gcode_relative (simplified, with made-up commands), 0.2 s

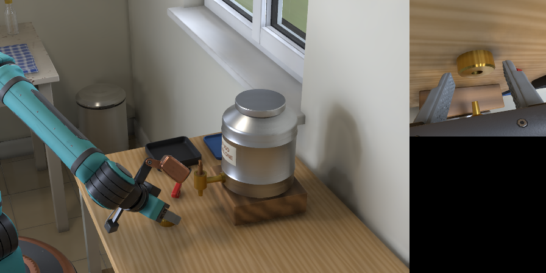R 599 -185 877, 45 54 -71, -77 64 0, 60. Camera 767 -1520 1843, -5 87 -49, 100 5 -1

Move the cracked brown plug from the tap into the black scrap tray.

G91 G1 X9.5 Y-1.8 Z35.9 A0.0 B0.0 C2.6 S59.9
